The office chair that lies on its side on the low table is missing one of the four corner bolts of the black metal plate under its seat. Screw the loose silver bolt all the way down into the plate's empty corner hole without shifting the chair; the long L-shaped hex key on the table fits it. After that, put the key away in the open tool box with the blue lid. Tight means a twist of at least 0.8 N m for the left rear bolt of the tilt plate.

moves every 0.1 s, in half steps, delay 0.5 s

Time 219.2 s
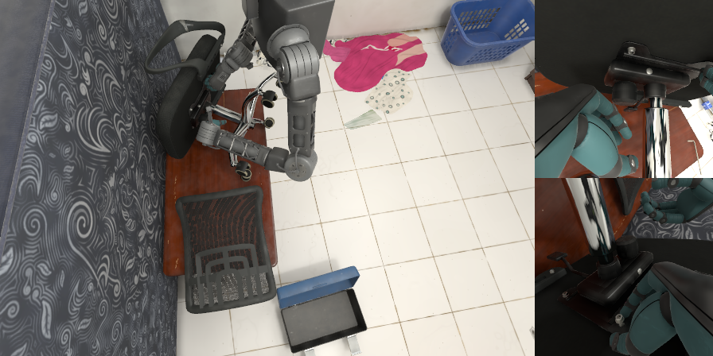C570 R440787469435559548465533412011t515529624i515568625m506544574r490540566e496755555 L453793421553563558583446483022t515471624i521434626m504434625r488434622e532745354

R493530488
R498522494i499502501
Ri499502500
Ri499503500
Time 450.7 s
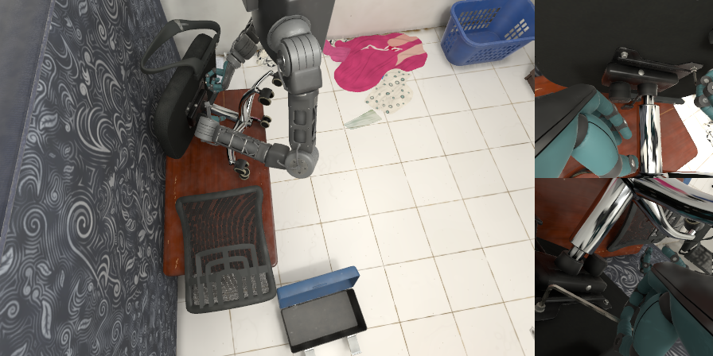C570 R440771454402516488518553417000t517538607i519551608m507545563r490543556e512740562 L453786421553563558583446483022t515471624i521434626m504434625r488434622e532738354

R509492526470496514500
R511496525473496515500e539464519
R511500522473496512500e494478534
R508498522472496510500e440490553
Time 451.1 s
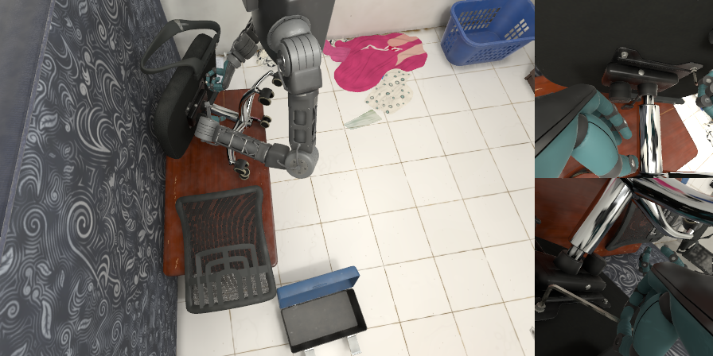C570 R440771454402515488518553417000t518538607i519551608m507545563r490543556e512740562 L453786421553563558583446483022t515471624i521434626m504434625r488434622e532738354

R506498526471496512500e405496558
R506498529466496513500
R507500528465496514500
R507502528465496514500
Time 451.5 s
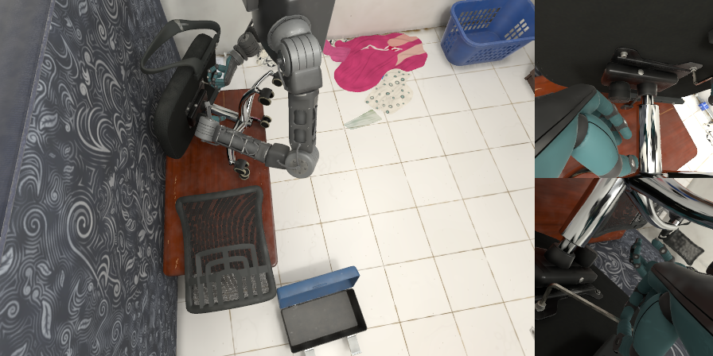C570 R441769458401505484516538409000t518538607i519551608m507545563r490543556e520733566 L453786421553563558582446483022t515471624i521434626m504434625r488434622e532738354

R507504528465498514500
R507506528465498514500
R507508528465496514500
R507510528465496514500
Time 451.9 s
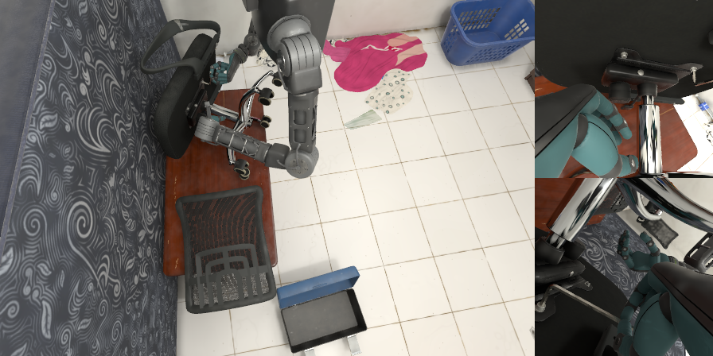C570 R444768462402494482517520403000t517538607i519551608m507545563r490543556e505731577 L453786421553563558583446483022t515471624i521434626m504434625r488434622e532738354

R505512527465496511500
R505512525465496511500
R505514525465496511500
R504514523463496512500
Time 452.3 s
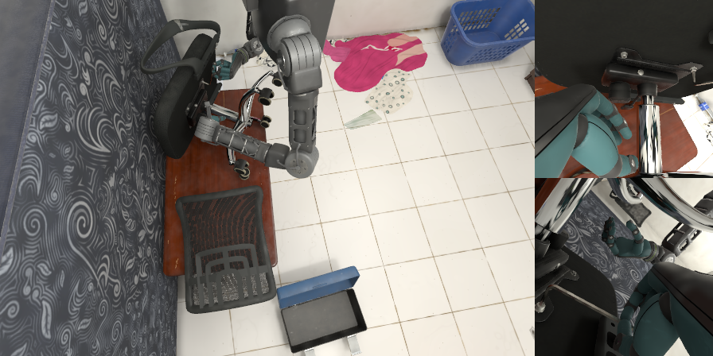C570 R445768468403480483518497402000t517538607i519551608m507545563r490543556e493732579 L453786421553563558583446483022t515471624i521434626m504434625r488434622e532738354

R504516523465496511500
R502516522465496511500
R501518520464496510500
R500520518462496511500
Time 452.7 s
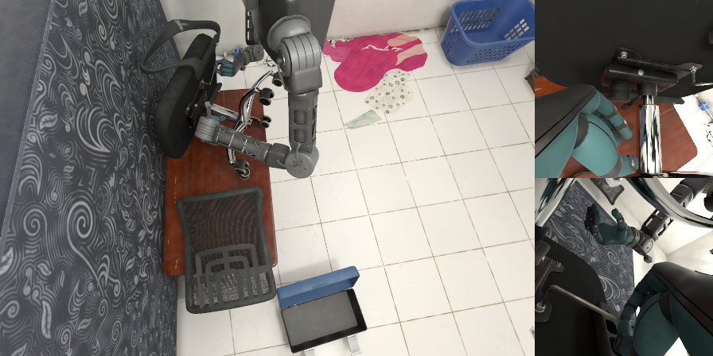C570 R447769474406469486523476406000t517538607i519551608m507545563r490543556e489734577 L453786421553563558583446483022t515471624i521434626m504434625r488434622e532738354

R500522518465496511500
R499522517465496511500
R499522514465496511500
R496524511463496512500e513532432
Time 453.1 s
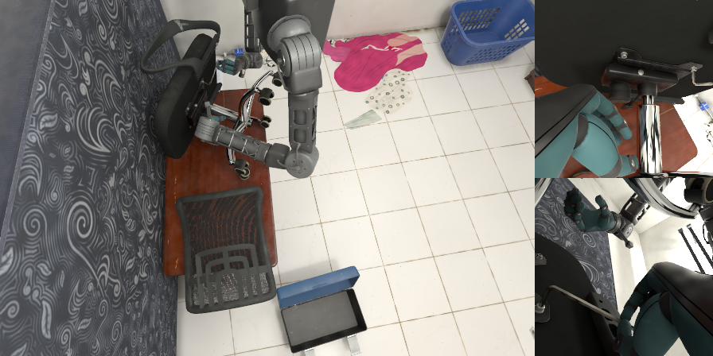C570 R449772479409459491528456415000t518538607i519551608m507545563r490543556e487739571 L453786421553563558583446483022t515471624i521434626m504434625r488434622e532738354

R496522508469496510500e534528435
R497514505481498505500e531516459
R496504501e513506481
hold
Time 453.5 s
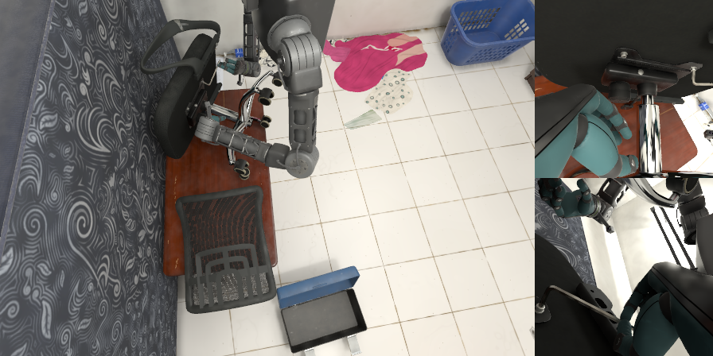C570 R449776483413451499535439429000t517538607i519551608m507545563r490543556e486745561 L453786421553563558583446483022t515471624i521434626m504434625r488434622e532738354

hold
R500498497502500499500
R505496496
R506496495504500499500
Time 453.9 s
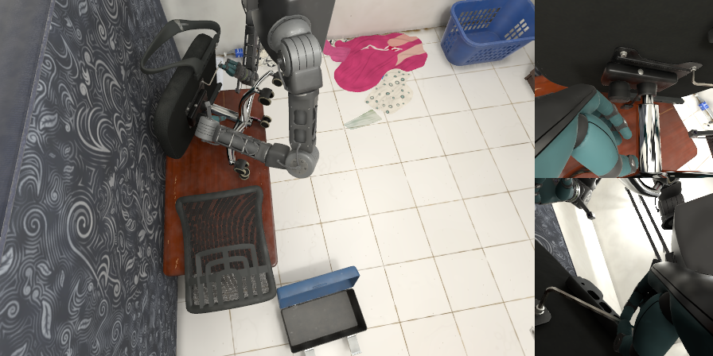C570 R450779486416446506541429443000t517538607i519551608m507545563r490543556e491750550 L453786421553563558582446483022t515471624i521434626m504434625r488434622e532738354

R509496492506502498500
R512494493510502497500
R511490491513500494500
R504484489520502493500
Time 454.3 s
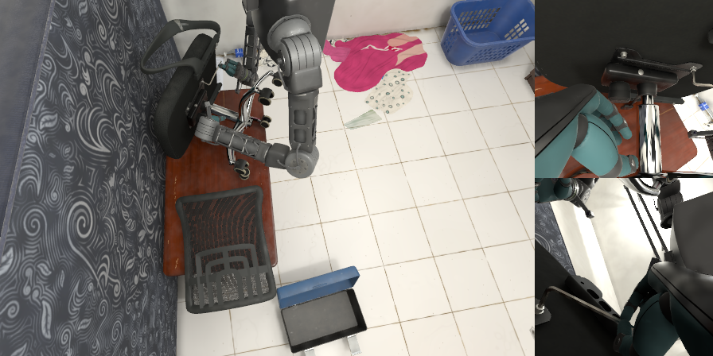C570 R450779486416447506541429443000t517538607i519551608m507545563r490543556e491750551 L453786421553563558583446483022t515471624i521434626m504434625r488434622e532738354

R500480487528502490500
R498478486532504489500e499472555
R500478484532504489500e487470556
R497478481534502490500e478470552
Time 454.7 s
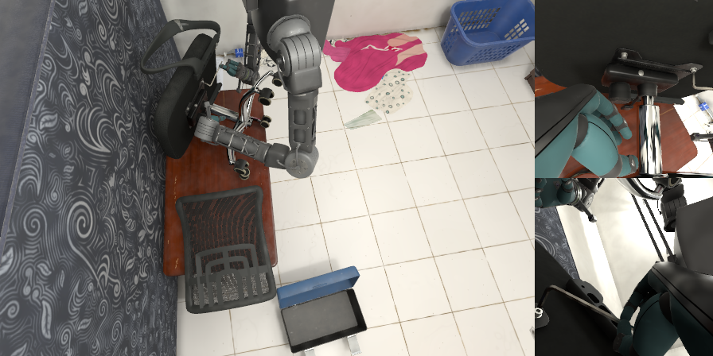C570 R451778484415447505540431440000t518538607i519551608m507545563r490543556e492749552 L453786421553563558583446483022t515471624i521434626m504434625r488434622e532738354

R496480480535502489500e476470549
R496482480535502489500e485470544
R496482480532502489500t504519484
R495484478532502489500
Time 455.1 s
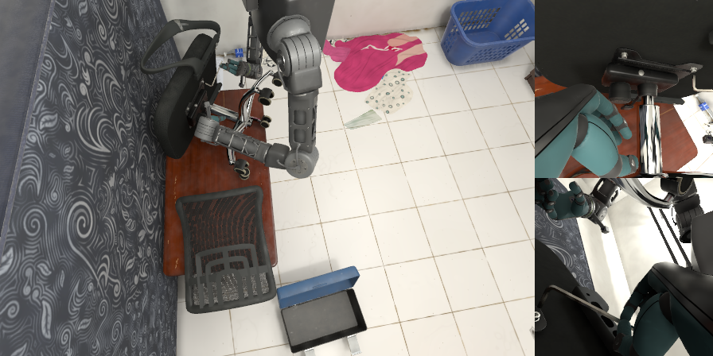C570 R452775481412453498534440428000t518538607i519551608m507545563r490543556e494745562 L453786421553563558583446483022t515471624i521434626m504434625r488434622e532738354

R494484477532504489500
R491486476532504489500
R492488475532504489500
R492490475534502487500
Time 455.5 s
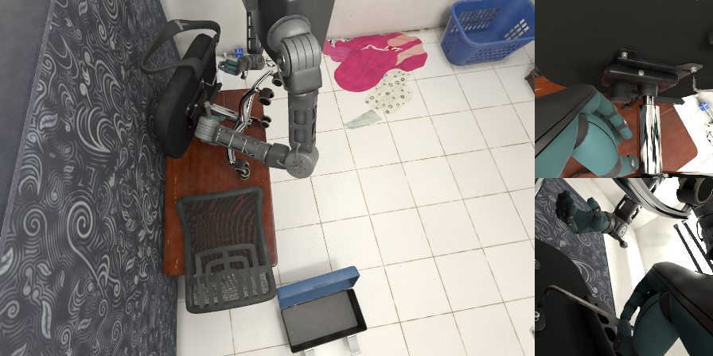C570 R451771477408462490528457414000t518538607i519551608m507545563r490543556e490739571 L453786421553563558583446483022t515471624i521434626m504434625r488434622e532738354

R494492477532502489500
R496494485520502493500
R499498493
hold
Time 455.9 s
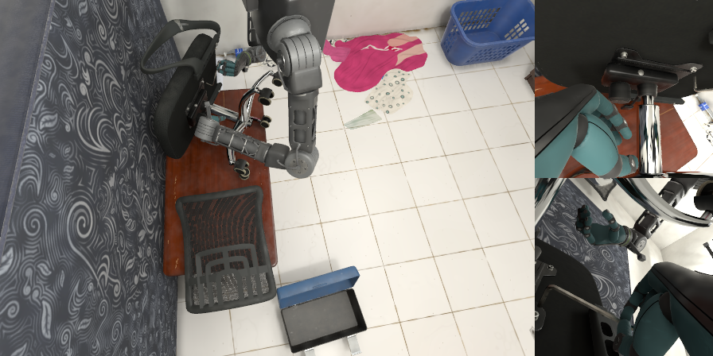C570 R449769472405472485522475406000t518538607i519551608m507545563r490543556e491734577 L453786421553563558583446483022t515471624i521434626m504434625r488434622e532738354

hold
hold
hold
hold
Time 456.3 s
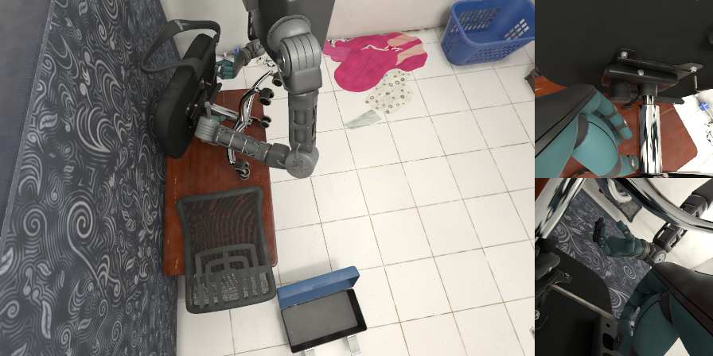C570 R448767468403482482519493402000t518538607i519551608m507545563r490543556e495731579 L453786421553563558583446483022t515471624i521434626m504434625r488434622e532738354

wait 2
R497498490515502496500
R493498480526502491500
R493496472532504489500
R493498472532504489500
R493500472534502490500
R492502475534502490500e605498451
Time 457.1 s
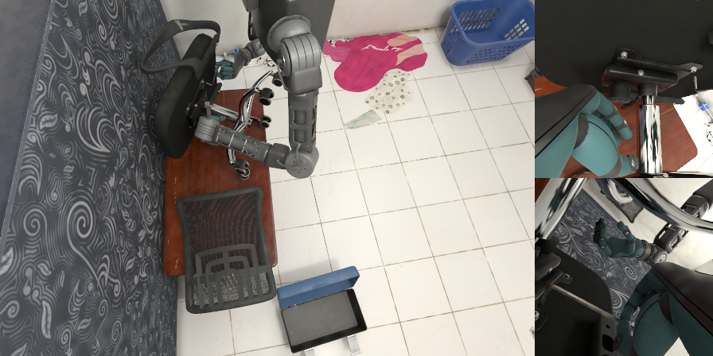C570 R448767468403482482519494402000t518538607i519551608m507545563r490543556e495731579 L453786421553563558583446483022t515471624i521434626m504434625r488434622e532738354

R492504478529502491500e619492437
R495506481524502491500e614488428
R494506484522502492500e600484424
R491502486522502495500e565494438
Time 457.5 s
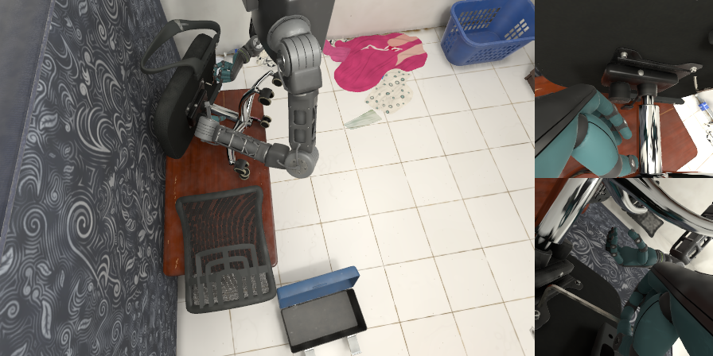C570 R446767463402493482517512402000t518538607i519551608m507545563r490543556e504731577 L453786421553563558583446483022t515471624i521434626m504434625r488434622e532738354

R492502484525502495500e508514470
R495508478528502493500
R496512477532500491500
R496516477533498493500
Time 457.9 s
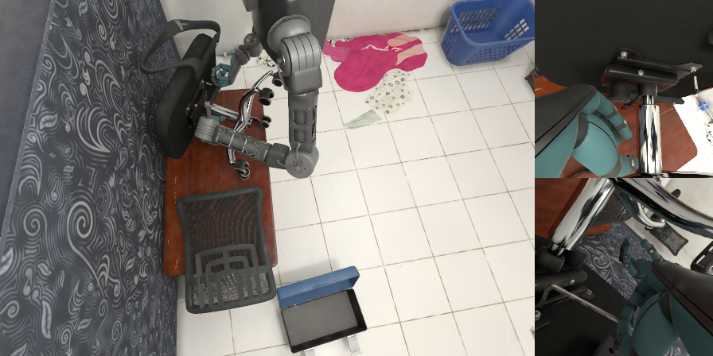C570 R445769458401503483517531406000t518538607i519551608m507545563r490543556e525730566 L453786421553563558582446483022t515471624i521434626m504434625r488434622e532738354

R498518478535498495500
R498518478535498495500
R496518480535498495500
R495520481535498492500
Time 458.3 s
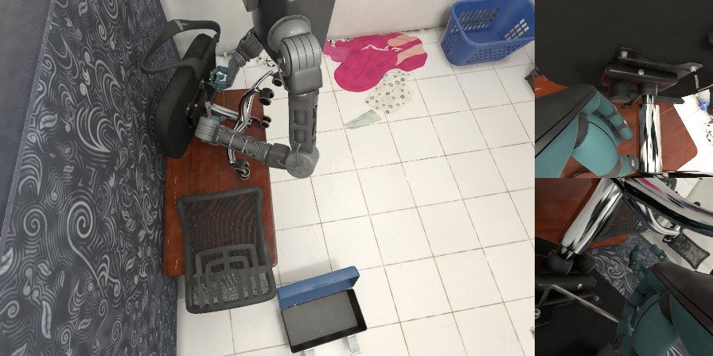C570 R444770455401510486517545412000t518538607i519551608m507545563r490543556e530732558 L453786421553563558583446483022t515471624i521434626m504434625r488434622e532738354

R493522482535498492500e473532452
R494522484535498492500e458534457
R494522487535498492500e448532460
R495520488530498493500e451526463
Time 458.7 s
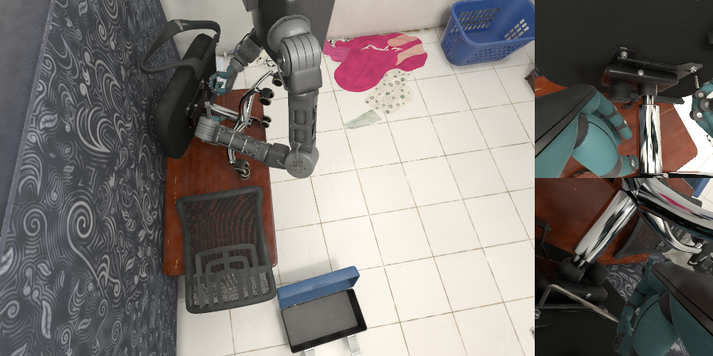C570 R443773450402517489519564425000t518538607i519551608m507545563r490543556e521740553 L453786421553563558583446483022t515471624i521434626m504434625r488434622e532738354

R496514493519498495500e468516477
hold
R501500502
hold
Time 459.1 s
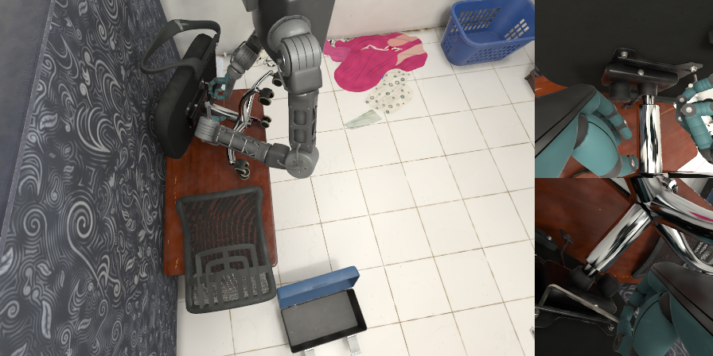C570 R442778447403524492524579444000t518538607i519551608m507545563r490543556e515747544 L453786421553563558583446483022t515471624i521434626m504434625r488434622e532738354

hold
hold
R493498501500500503500e488502505
R488498502498500507500e479504510
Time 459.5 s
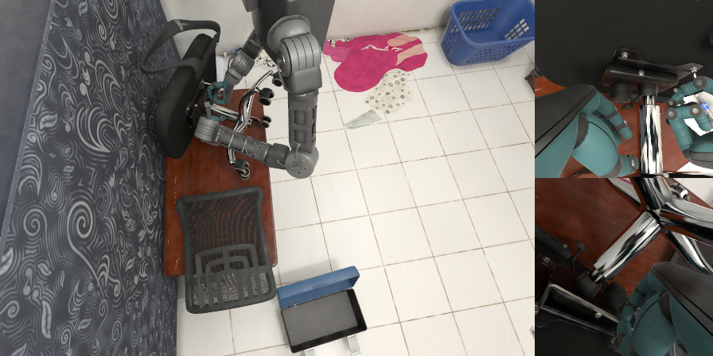C570 R441781445404528495528585456000t518538607i519551608m507545563r490543556e508750539 L453786421553563558583446483022t515471624i521434626m504434625r488434622e532738354

R487498503e481504508
R493500504e490502506
R497500503
R498502504t503519484i503487493
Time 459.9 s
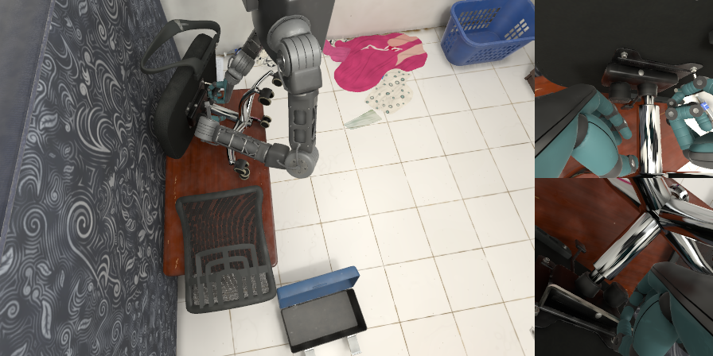C570 R441781445404529495528585456000t518538607i519551608m507545563r490543556e509750539 L453786421553563558583446483022t515471624i521434626m504434625r488434622e532738354

R497500505500502500500
R495498504497504500500
R494494505492506499500
R494492505489506499500
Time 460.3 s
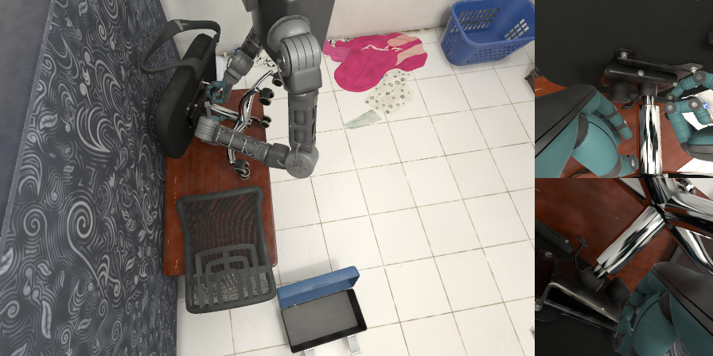C570 R439781446403526495525586455000t518538607i519551608m507545563r490543556e505751541 L453786421553563558583446483022t515471624i521434626m504434625r488434622e532738354

R494488508484506500500
R492484509480508501500
R493478514472508500500
R496474517466508503500
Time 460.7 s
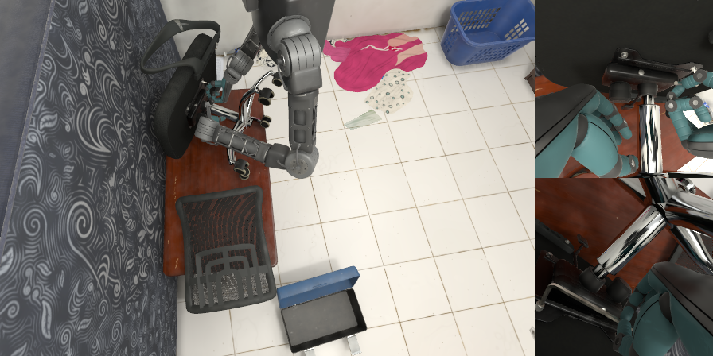C570 R439780446403526496525585454000t518538607i519551608m507545563r490543556e505751541 L453786421553563558583446483022t515471624i521434626m504434625r488434622e532738354

R501476523464504507500
R505480525465500511500
R508482525465498511500
R511484525465496514500
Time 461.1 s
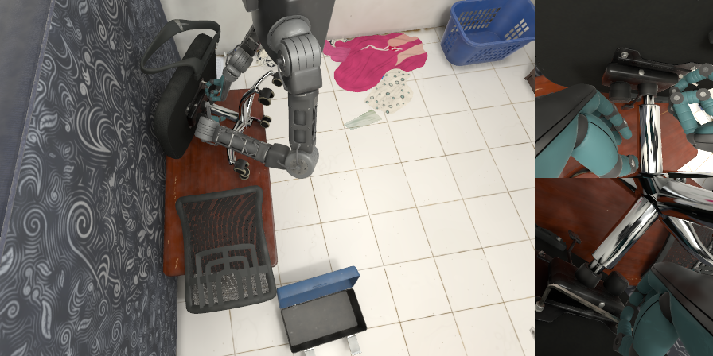C570 R438778447403526497523580444000t518538607i519551608m507545563r490543556e506750543 L453786421553563558583446483022t515471624i521434626m504434625r488434622e532738354

R509486526465496514500
R510488528466496513500
R507490528466498513500e526462538
R510492528468496514500e512466537
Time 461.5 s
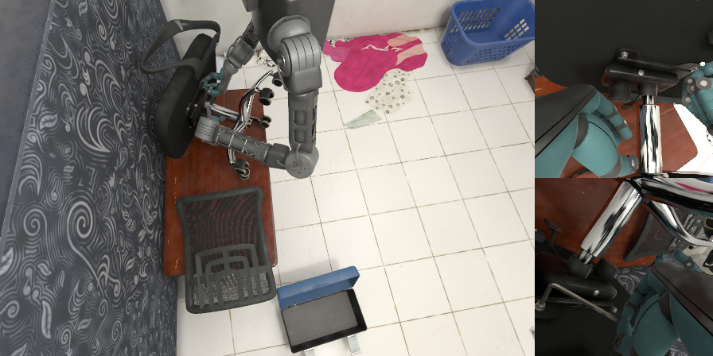C570 R438773451402520494518562424000t518538607i519551608m507545563r490543556e509744557 L453786421553563558583446483022t515471624i521434626m504434625r488434622e532738354

R512496527468496514500e472476544
R510498528466496513500e427486553
R507498528465496514500
R506498529465496514500
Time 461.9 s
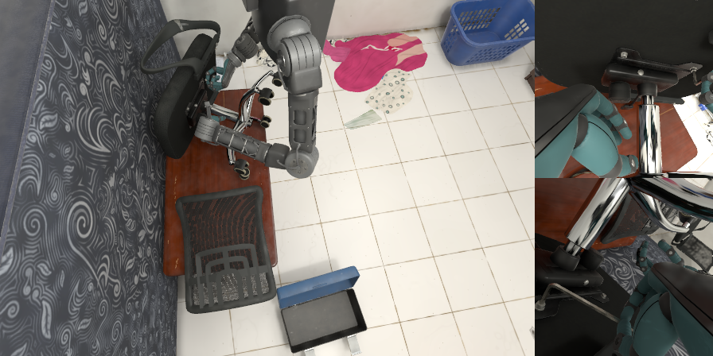C570 R440769456401511488515545412000t518538607i519551608m507545563r490543556e513738565 L453786421553563558583446483022t515471624i521434626m504434625r488434622e532738354

R509502529465498514500
R509504529465498514500
R507506528465496514500
R506506526466496513500
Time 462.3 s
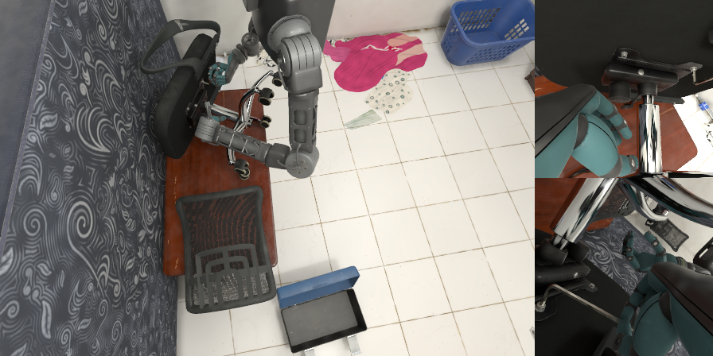C570 R442768461401499484515525404000t518538607i519551608m507545563r490543556e509732574 L453786421553563558583446483022t515471624i521434626m504434625r488434622e532738354

R504504517478498508500
hold
hold
hold
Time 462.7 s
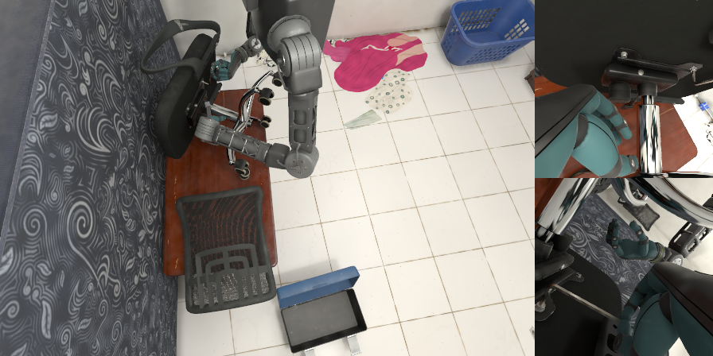C570 R445767467403485484517500401000t518538607i519551608m507545563r490543556e492731580 L453786421553563558583446483022t515471624i521434626m504434625r488434622e532738354

R501504510487500506500
R505508522472498510500
R506512526465498514500
R505514525465498514500
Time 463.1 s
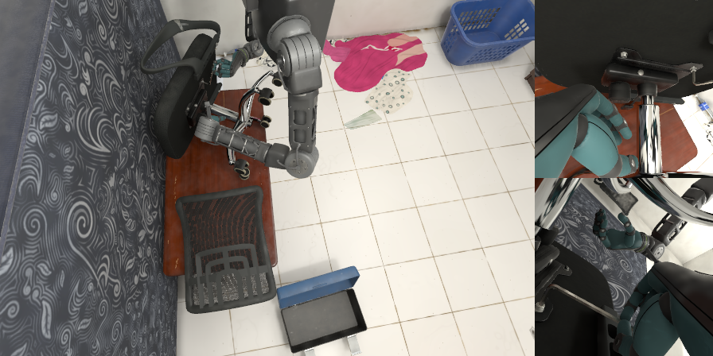C570 R445767470404478484519488403000t518538607i519551608m507545563r490543556e490732580 L453786421553563558583446483022t515471624i521434626m504434625r488434622e532738354

R506516523466498513500
R506518523466496513500
R505518522465496514500
R504518520465496514500
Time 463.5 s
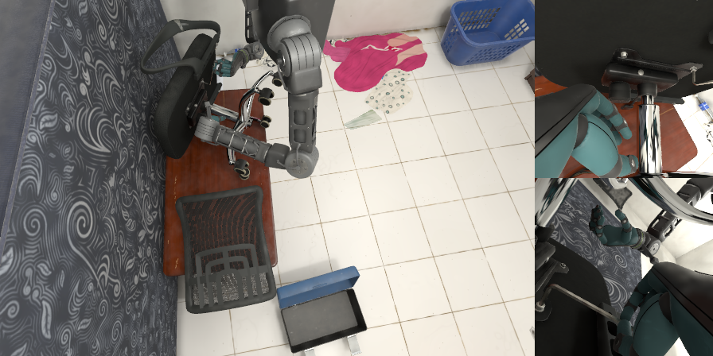C570 R446768472405474486520480404000t518538607i519551609m507545563r490543556e488733578 L453786421553563558583446483022t515471624i521434626m504434625r488434622e532738354

R504520517465498511500
R504522517465498511500
R503524516466498513500
R502524514466498513500
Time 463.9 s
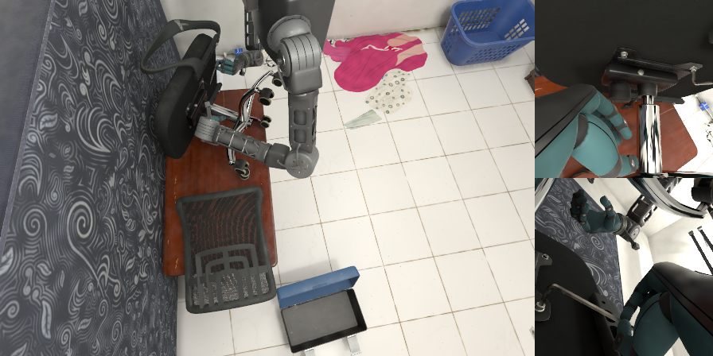C570 R448771478408463491525460412000t518538607i519551609m507545563r490543556e487738573 L453786421553563558583446483022t515471624i521434626m504434625r488434622e532738354

R499520511469498510500
R498514504474498509500e518522446
R497512503478500508500e562518443
R498514504485500504500e575512450
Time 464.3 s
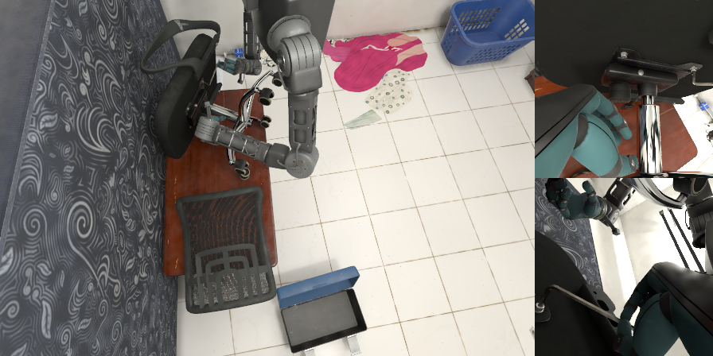C570 R449774482412453498532442425000t518538606i519551609m507545563r490543556e486744564 L453786421553563558583446483022t515471624i521434626m504434625r488434622e532738354

R500512503e548506470
hold
hold
R497500500500502500500
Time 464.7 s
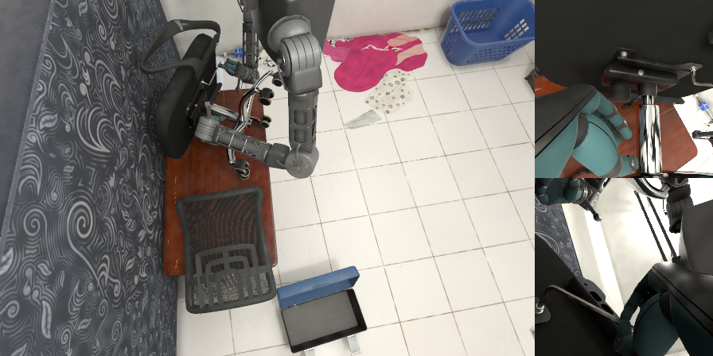C570 R450778485415447507539431439000t517538606i519551609m507545563r490543556e487749553 L453786421553563558583446483022t515471624i521434626m504434625r488434622e532738354

hold
hold
hold
R502498496
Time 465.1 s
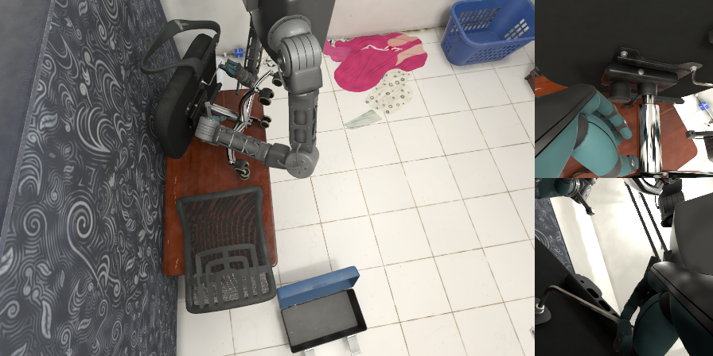C570 R450780486416446510540427444000t517538606i519551609m507545563r490543556e497751547 L453786421553563558583446483022t515471624i521434626m504434625r488434622e532738354

R506498495503500500500
R508496494504502499500
R509496495507502499500
R510494494510502497500
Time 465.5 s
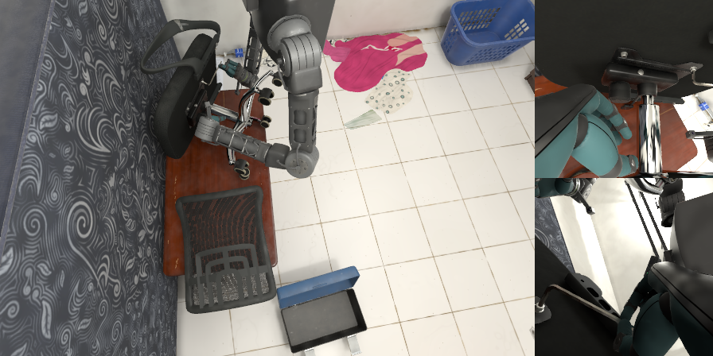C570 R450780486416446510540427444000t518538606i519551609m507545563r490543556e497751546 L453786421553563558583446483022t515471624i521434626m504434625r488434622e532738354

R509492492515500496500e500490528
R504484489520502493500e493484545
R500480487526504491500e488478557
R501478486532504489500e486474561
